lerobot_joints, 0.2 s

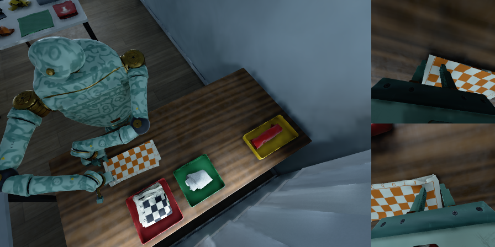R joints 101 36 -112 102 -113 84 42, 466 -168 47, -11 0 -99, -1 -100 0, 35. L joints 83 -17 -98 85 101 -105 137, 347 -163 45, 10 -1 -99, -1 100 -1, 35. Torso joints 256. Base. Camera 760 150 1005, -36 21 -91, 50 87 0
{"right_j1.pos": 101.3, "right_j2.pos": 36.0, "right_j3.pos": -112.4, "right_j4.pos": 102.4, "right_j5.pos": -113.1, "right_j6.pos": 83.7, "right_j7.pos": 41.5, "right_grip.pos": 32, "left_j1.pos": 83.4, "left_j2.pos": -16.9, "left_j3.pos": -98.0, "left_j4.pos": 84.7, "left_j5.pos": 100.6, "left_j6.pos": -105.3, "left_j7.pos": 137.4, "left_grip.pos": 32, "t1.pos": 256.1, "forward.pos": 0.0, "left.pos": 0.0, "turn_left.pos": 0.0}

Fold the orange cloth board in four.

{"right_j1.pos": 101.1, "right_j2.pos": 35.8, "right_j3.pos": -112.4, "right_j4.pos": 102.2, "right_j5.pos": -113.1, "right_j6.pos": 83.6, "right_j7.pos": 41.5, "right_grip.pos": 32, "left_j1.pos": 83.2, "left_j2.pos": -16.8, "left_j3.pos": -98.1, "left_j4.pos": 84.6, "left_j5.pos": 100.4, "left_j6.pos": -105.1, "left_j7.pos": 137.1, "left_grip.pos": 32, "t1.pos": 256.1, "forward.pos": 0.0, "left.pos": -0.1, "turn_left.pos": 0.0}
